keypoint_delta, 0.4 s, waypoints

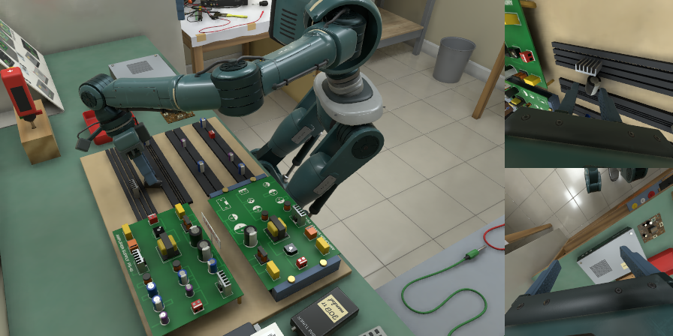R -219 437 1245, 0 100 0, 15 0 -99, 110. L -229 604 665, 38 90 -21, -32 34 88, 37. Base. Camera 656, 0 66 75, 100 0 0

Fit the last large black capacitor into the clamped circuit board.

L500514500500499500501500501
